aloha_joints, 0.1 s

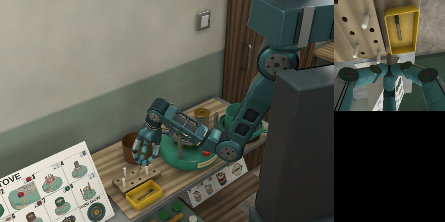R joints -56 12 106 -19 -94 -107, 309 362 165, -16 37 -91, -94 22 25, 5, tips 0 -11 151, 10 6 151, -9 5 151. Torso joints 813. Base. Camera -667 501 1008, 82 -20 -54, -26 -97 -3
[-0.973, 0.211, 1.852, -0.328, -1.633, -1.871, 0.03, 0.000, -0.011, 0.151, 0.010, 0.006, 0.151, -0.009, 0.005, 0.151, 0.813, 0.000, 0.000, 0.000]

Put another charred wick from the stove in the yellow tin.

[-1.015, 0.133, 1.795, -0.270, -1.427, -1.801, 0.00, 0.000, -0.004, 0.148, 0.001, 0.000, 0.146, 0.000, 0.000, 0.146, 0.813, 0.000, 0.000, 0.000]
